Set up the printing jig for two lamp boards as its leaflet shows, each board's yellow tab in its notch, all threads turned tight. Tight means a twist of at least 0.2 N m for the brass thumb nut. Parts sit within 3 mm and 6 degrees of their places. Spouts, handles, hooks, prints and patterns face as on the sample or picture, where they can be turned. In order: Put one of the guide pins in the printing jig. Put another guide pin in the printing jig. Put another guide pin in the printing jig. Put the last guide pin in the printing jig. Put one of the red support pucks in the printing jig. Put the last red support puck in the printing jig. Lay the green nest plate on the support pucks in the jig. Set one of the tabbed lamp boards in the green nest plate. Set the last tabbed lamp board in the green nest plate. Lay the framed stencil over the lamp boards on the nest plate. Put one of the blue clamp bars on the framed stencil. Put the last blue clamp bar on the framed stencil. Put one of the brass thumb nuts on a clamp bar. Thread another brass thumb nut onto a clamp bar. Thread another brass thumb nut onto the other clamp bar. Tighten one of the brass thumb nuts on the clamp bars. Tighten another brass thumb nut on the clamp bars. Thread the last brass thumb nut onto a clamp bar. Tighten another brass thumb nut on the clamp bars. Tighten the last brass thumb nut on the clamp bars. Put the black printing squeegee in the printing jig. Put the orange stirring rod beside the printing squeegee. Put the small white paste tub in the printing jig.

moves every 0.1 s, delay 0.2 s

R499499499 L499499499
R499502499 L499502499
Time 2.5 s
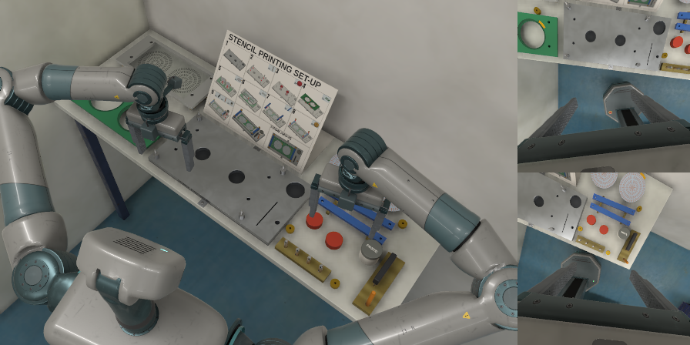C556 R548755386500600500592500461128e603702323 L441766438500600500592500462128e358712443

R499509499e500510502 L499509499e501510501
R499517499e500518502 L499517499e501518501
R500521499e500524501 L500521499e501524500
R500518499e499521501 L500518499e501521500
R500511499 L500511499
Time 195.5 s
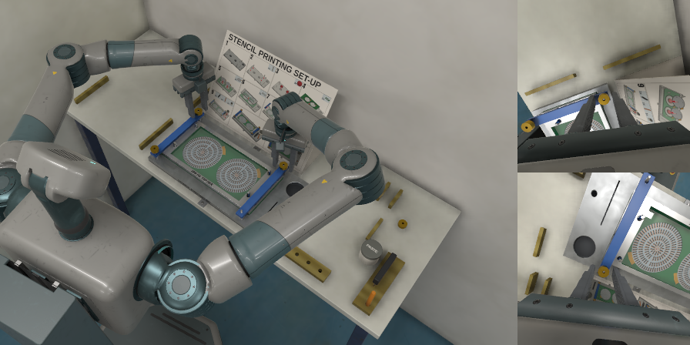C556 R520822473500600500408500538041e554727399 L450822528499600500577501563041e368750506

R500491499 L498493497500495500500
R503486497500498500500 L495486494500488500500
R509482494500494500500 L492478490500479500500
R520483489500487500500 L489476486500470500500
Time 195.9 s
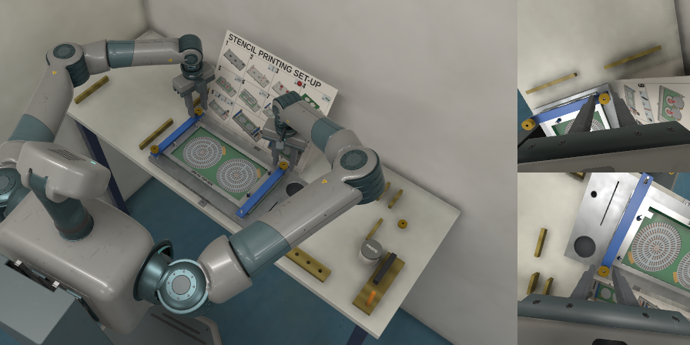C556 R520820472500600500407500537041e554726399 L449820527499600500572501569041e367749506

R533488482501478500500 L487477483500463500500
R546494476501470500500 L486484482500458500500
R556498471500463500500 L485491481500456500500
R562499468500459499500 L485496480500455500500
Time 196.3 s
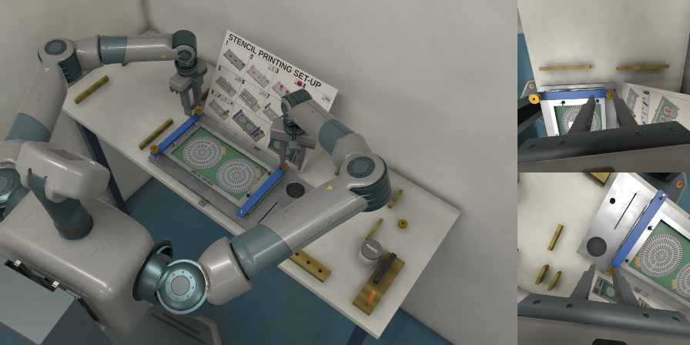C556 R529816468500600500402499517041e558726390 L446814522499600500543500590041e362745506

R564499467500457499500e518511458 L484499481500455500500e485496500
R565499466500456500503e516511458 L484499481500454500500
R565499466500456500500e513510461 L484499481500454500500
R565499465500456500500e511511464 L485499480500454500500
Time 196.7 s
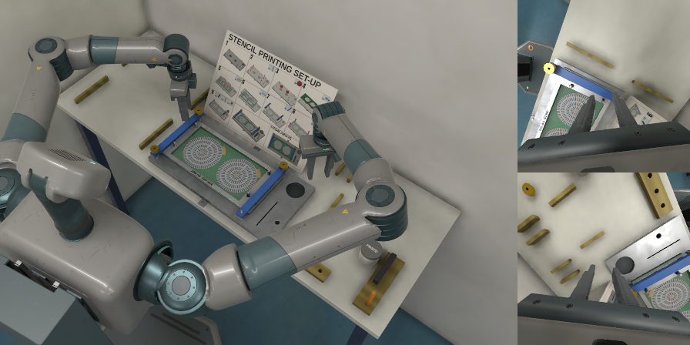C556 R551816458500600500405500470043e565730375 L441813516499600500492500600041e357743506

R565499465500456499500e509511467 L485500480499455500500
R565499466500456499500e507510471 L484499481499455500500
R565500466500456499500 L484499481500455500500
R565504466500456499500 L484499481500454500500
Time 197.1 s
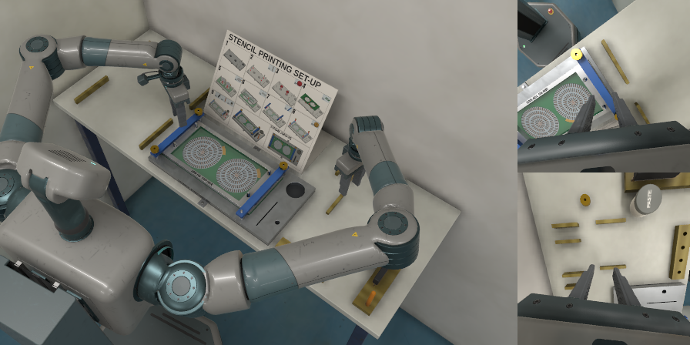C556 R573816447499600500431500427044e569734362 L436813510500600500443500582041e351743506

R565509466500456499500 L484499481500454500500
R561515468500459499500 L484499481500454500500
R555520471500463499500 L484499481500455500500
R543520477500470499500 L484500481500455500500
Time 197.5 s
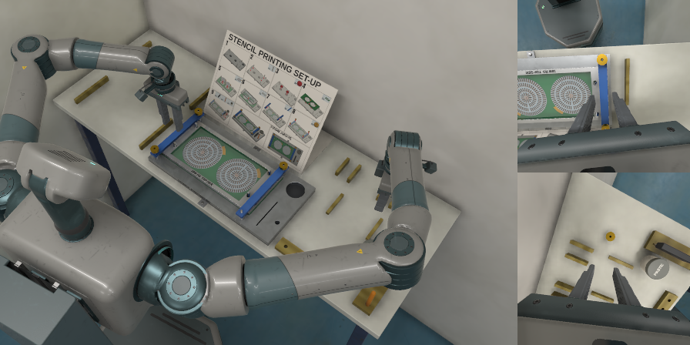C556 R597820435499600500480500402044e571738355 L431813503500600500407500536041e346742505

R531516484500478499500 L484500481500455500500e489496498
R518509490500486499500e500505504 L483500481500454500500
Re500501505 L484499481499454500500
R502500498500497499500 L484499481499454500500
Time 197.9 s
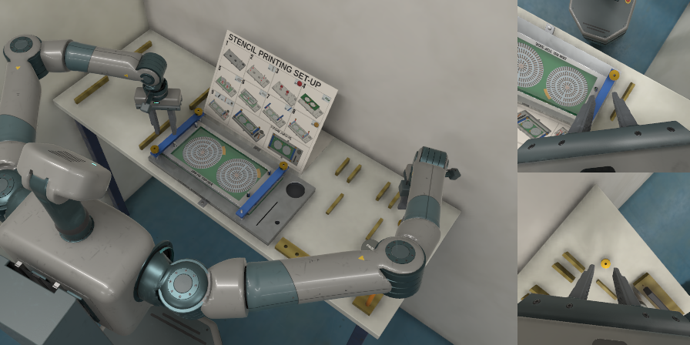C556 R608825430499600500503500400044e571743354 L427813497500600500400500491041e342741504

L483499481499454500500
L484499482500457500500
L486499484500461500500
L489499487500468500500
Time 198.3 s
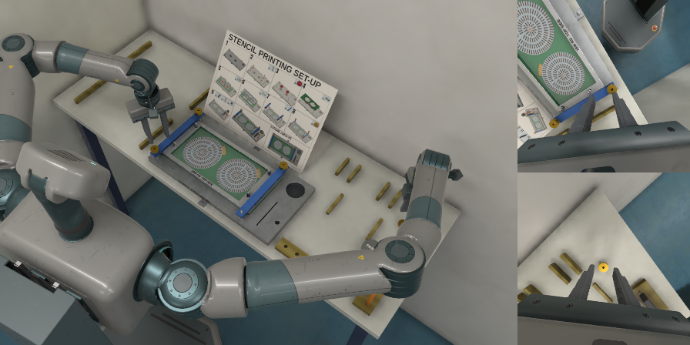C556 R608826429499600500506500400044e571742354 L422813491500600500418500442041e337740504

L491500490500476500500
L494500493500485501500
hold
hold
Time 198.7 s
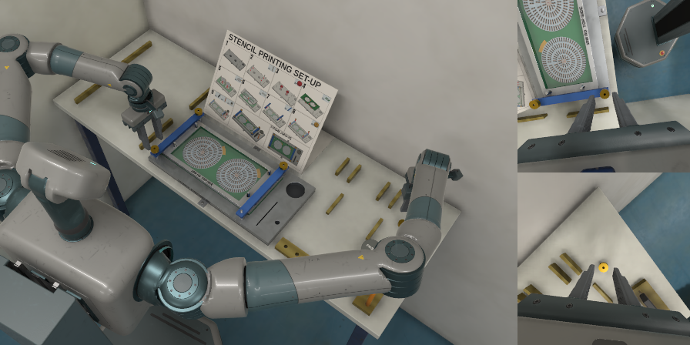C556 R608826429500600500506500400044e571742354 L419813487500600500440500420041e335740503

hold
hold
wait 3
R498498500
hold
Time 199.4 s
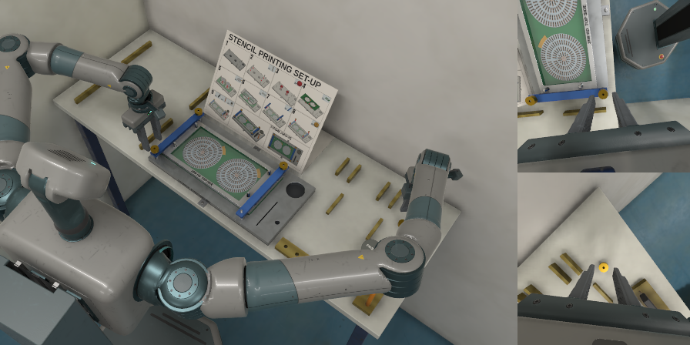C556 R608826429500600500506500400044e571742354 L418813487499600500442500419041e336740503

hold
R498502499
R498507499
R497517499500501500500
R497523499500502500500
R497523499 L499499500
R497517500
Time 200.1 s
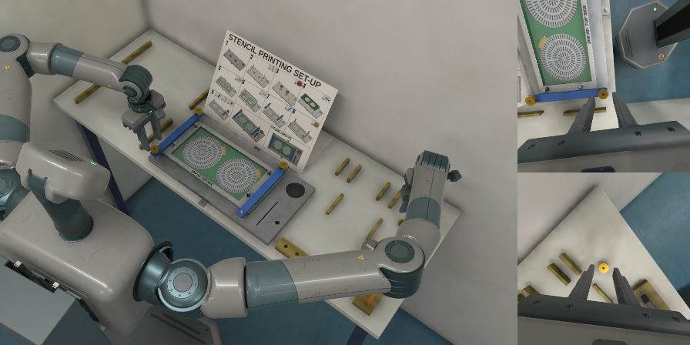C556 R608830429499600500505500400044e571744354 L418813487499600500442500419041e336740503

R498509500
hold
hold
hold
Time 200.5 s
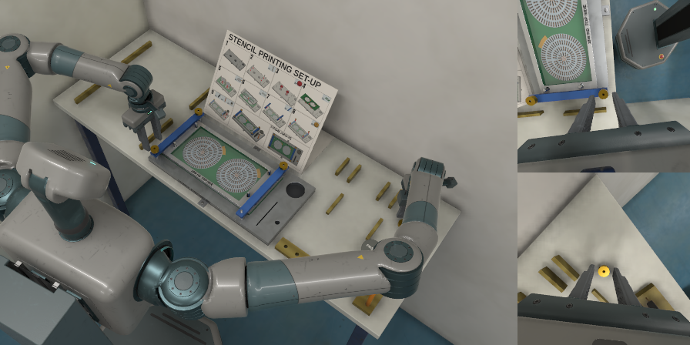C556 R608835429499600500504500400044e571746355 L419813487499600500442500419041e336740503

R499498499500501499473
hold
hold
R498499500500500500500
hold
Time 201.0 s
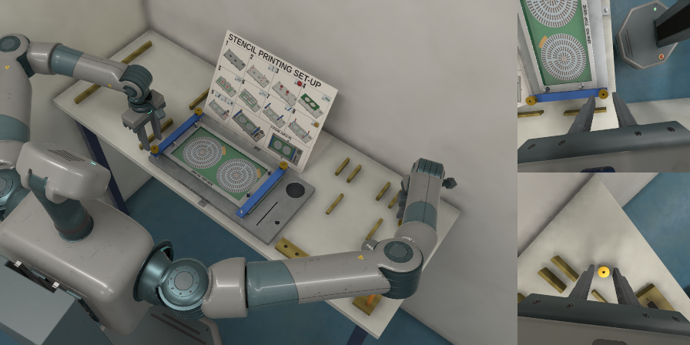C556 R608835429500600500503500400044e571746354 L419813487499600500442500419041e336740503

hold
hold
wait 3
R499494500 L499503499
R498487499 L499508500500500499500
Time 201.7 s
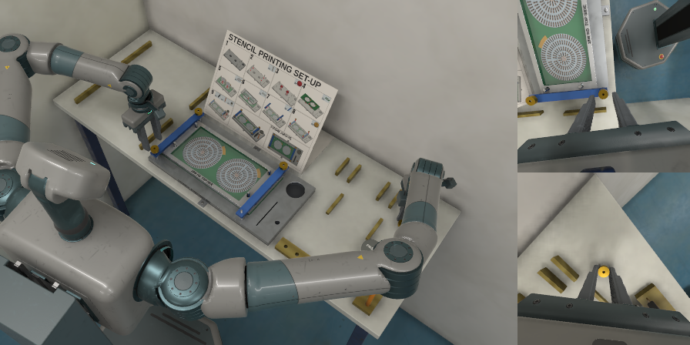C556 R608835429500600500503500400025e571746355 L419813487499600500442500419041e336740503

R495475499500498500500 L499516500
R489464497500496500500 L499522500
R474457493500490500500e500482483 L499522500
R458456489500483500500e500482474 L499517500
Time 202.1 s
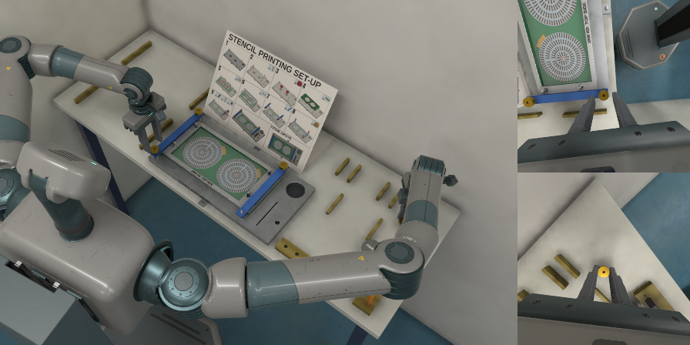C556 R606827429500600500506500400025e571744353 L419819487500600500442500419041e335743503

R438464485500474500500e499484466 L499510500
R423474482500467501500 L498504499500500500476
R414486482499462501500
R411493484499460501500
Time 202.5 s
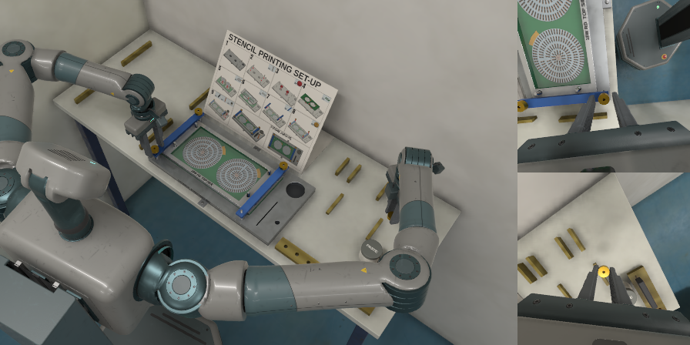C556 R589817425501600501530500405025e571738341 L419822487500600500442500419026e336746504

R412497487499459501500
R414499489499459501500
R416499493499459502500e500494511
R418500495499459502500
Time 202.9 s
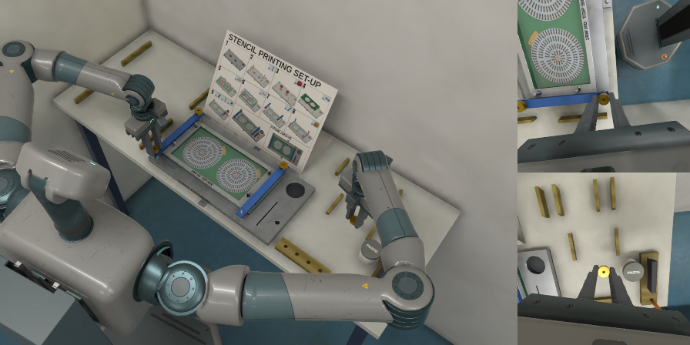C556 R558815420501600500574499432025e571739336 L419822487500600500442500419026e336746504

R420499499500459501500
R423499501500459501500
R425499505500458501500
R428500508499458501500e496488555
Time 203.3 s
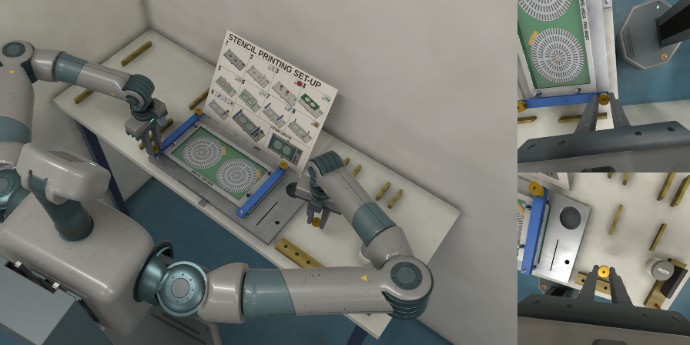C556 R532815420501600500596499473025e571736343 L419822487500600500442500419026e336746504

R430500512499459501500e493487562
R433500515500459501500e489487565
R436500518500459501500
R439499520500460501500
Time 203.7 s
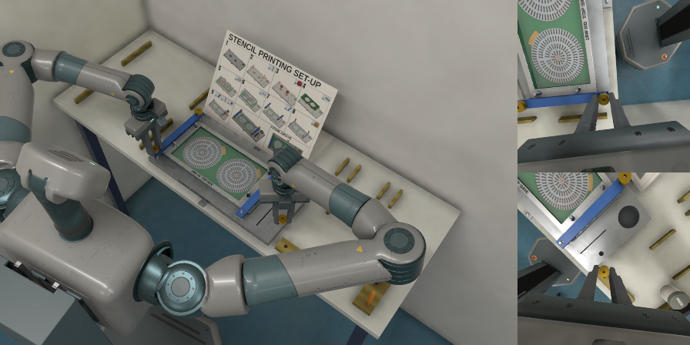C556 R509816424500600500598500520025e569732362 L419822487500600500442500419026e336746504

R446500520500463501500
R454502519500468501500e479497555
R467505515500476501500
R478506511500484500500
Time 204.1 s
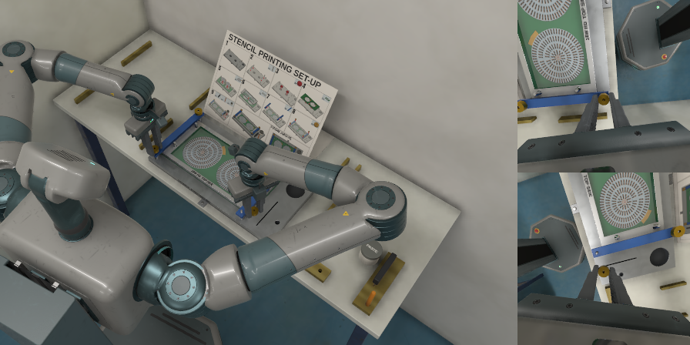C556 R494816430500600499583500555025e562730384 L419822487500600500442500419026e336746504

R488505505
R494502502501496500500
hold
hold
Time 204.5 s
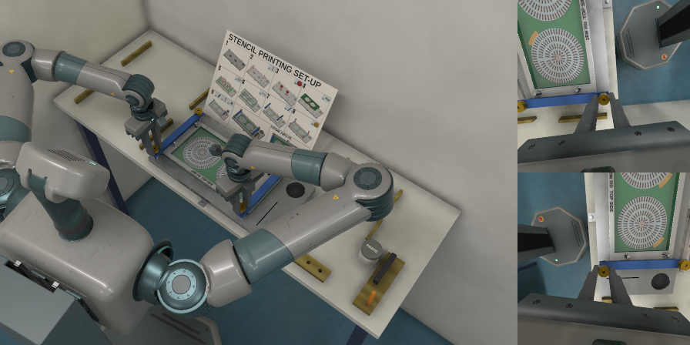C556 R488818433500600500575500567025e559730391 L419822487500600500442500419026e336746504

hold
hold
hold
R500500499
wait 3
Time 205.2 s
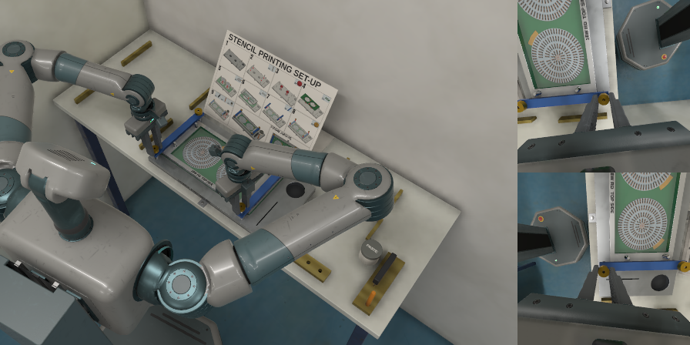C556 R488818433500600500574500567025e559730391 L419822487500600500442500419026e336746504

hold
R499500499
R500501499
R500503499
R500504499
R499505499
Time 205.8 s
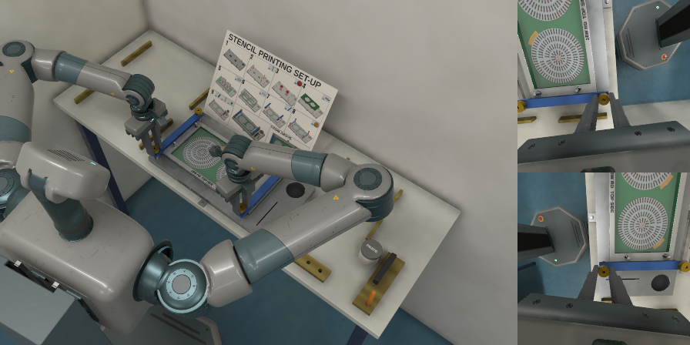C556 R488819433500600500574500567025e559731391 L419822487500600500442500419026e336746504

R499504499
R499504499
R499504499
R499505499
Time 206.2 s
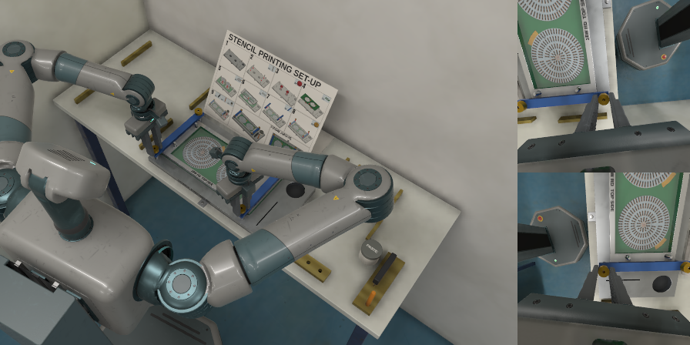C556 R488820433500600500574500567025e559732391 L419822487500600500442500419026e336746504

R499505499
hold
hold
hold
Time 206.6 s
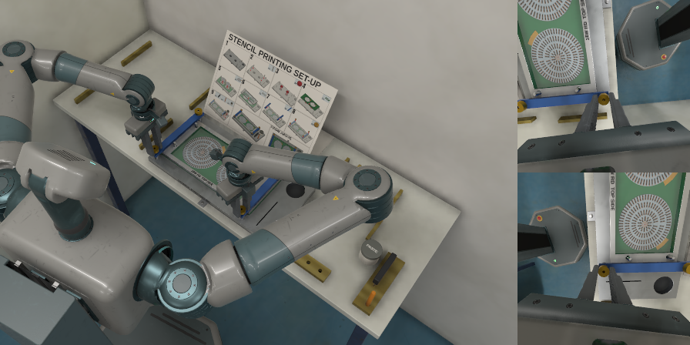C556 R488822433500600500574500567025e559733391 L419822487500600500442500419026e336746504

R499501499500522500504 L499499500500522499500
R499501499500544500500e500501501 L499499500500544499500e500499499
R499501499500561500500 L499499499500561499500
R499500499500567500500 L499499499501567500500
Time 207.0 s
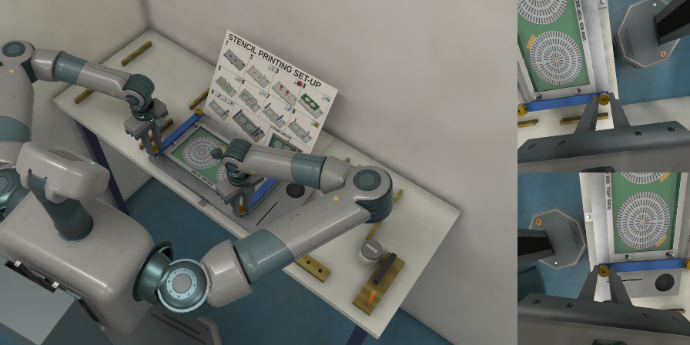C556 R488822433500600500586500551024e559733391 L419822487500600499427500431026e336746504

R499500499500569500500e500502501 L499499499501569500500e501499500
R500500499500570500500 L499499499500570500500
R500500499500570500500e500500500 L499499499500570500500
R500500499500570500500 L499499499500570500500
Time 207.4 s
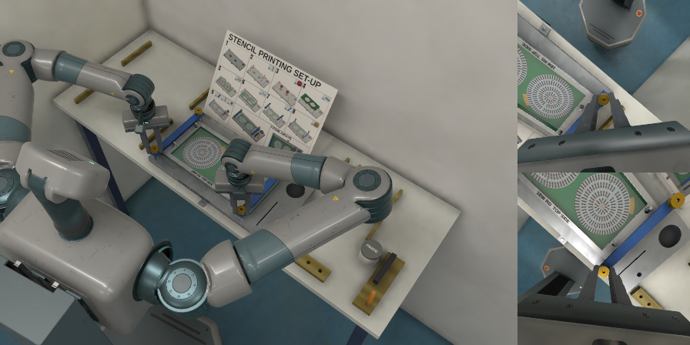C556 R488822433500600500597500476024e559734392 L419822487500600500400500502026e336745504

R500500499500569500500 L499499499500569500500e501498500
R500500499500569500500e499501501 L499499499500569500500
R500500499500569500500 L498499499500569500500
R500500498500569500500 L498499499500570500500
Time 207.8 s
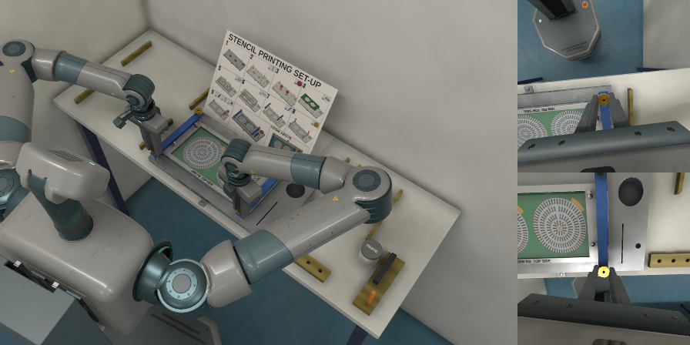C556 R488822433500600500542500409024e559734391 L419822487500600500439500579026e336745504

R500500498500569500500e502502499 L498499499500570500500
R500500498500569500500 L499499499500570500500
R500500498500569500500e500500500 L499499499500569500500
R500500498500570500500 L499499500500569500500
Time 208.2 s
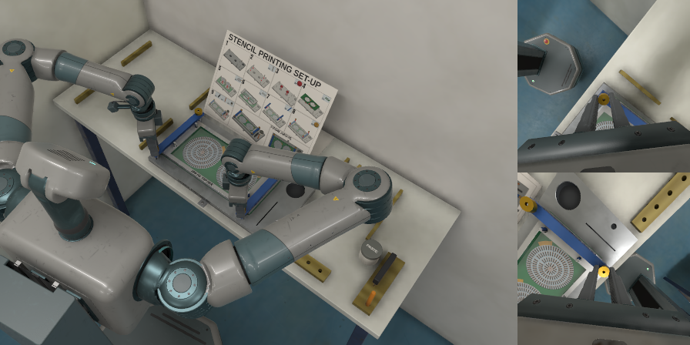C556 R488822433500600500474500403024e559734392 L419822488500600500505500600026e336745504

R500500498500570500500 L499499500500569500500
R500500498500569500500e500502500 L499499500500569501500e501499500
R500500498500569500500 L499499500500569501500
R500500497500569500500e501500499 L499499500500570501500
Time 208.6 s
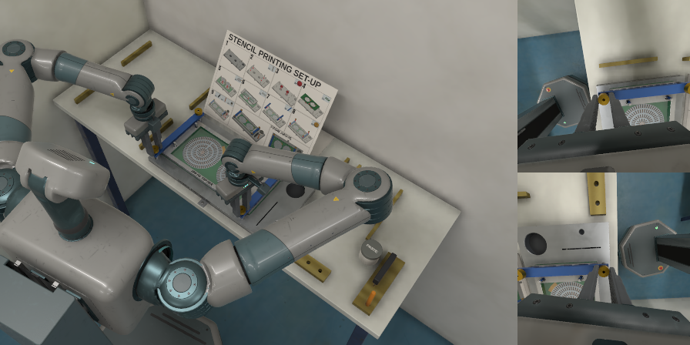C556 R488822433500600500413500451024e560735391 L419822488500600500574500567026e336745504

R500500497499569500500 L499499500500570500500
R500500497499569500500 L499499499500570500500
R500500497499569500500e500502501 L499499499500569500500e501498499
R499500497499569500500 L499499499501569500500
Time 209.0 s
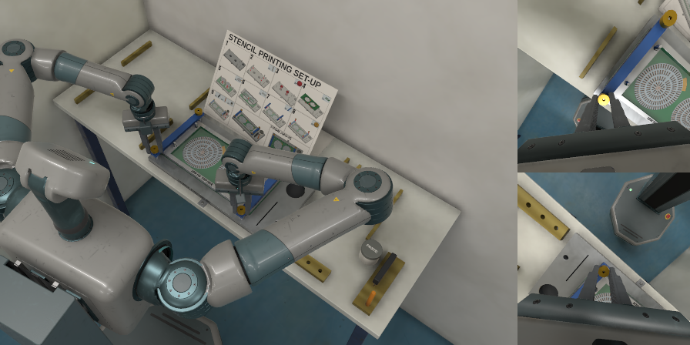C556 R488822433500600500404500528024e560735391 L419822488500600500600500493026e336745504

R499500497499569500500e501500500 L499499499501569500500
R499500497499569500500 L499499499500569500500
R499500498500569500500 L499499499500569500500
R499500498500566500512e500502500 L499499499500566500510e501499501
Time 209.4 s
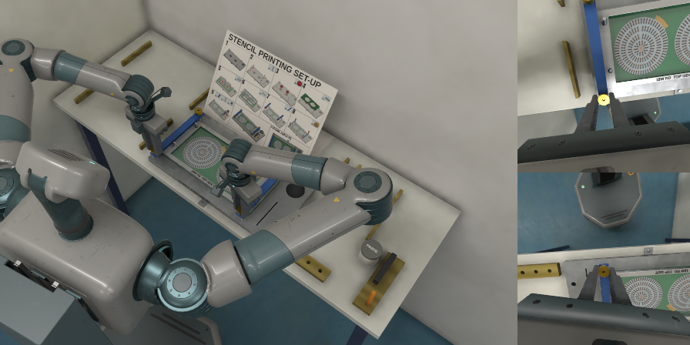C556 R488822433500600500453500588024e560735391 L419822488501600500565500424026e336744504

R499500498500548500500 L499498499500548500500
R499500498500524500500 L499498500501524500500
R499500499500489500500 L499498500501489500500
R500500499500459500500e500500500 L500499500500459500500
